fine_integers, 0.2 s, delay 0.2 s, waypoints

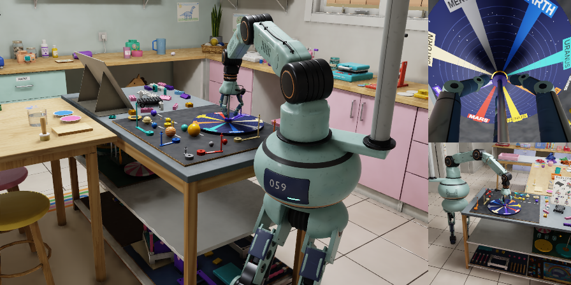R -446 -521 827, 3 1 -100, 66 -75 2, 42, tips 0 -29 146, 25 15 146, -25 15 146. Base. Camera 1093 449 1331, -78 -53 -34, -57 82 2
-44554,-52138,82676,29332,11113,524,4205,0,-2907,14643,2490,1488,14636,-2493,1481,14644,0,0,0

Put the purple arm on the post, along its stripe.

-44549,-52138,85358,29355,11122,379,4223,0,-2920,14642,2474,1494,14628,-2503,1500,14636,16,0,5
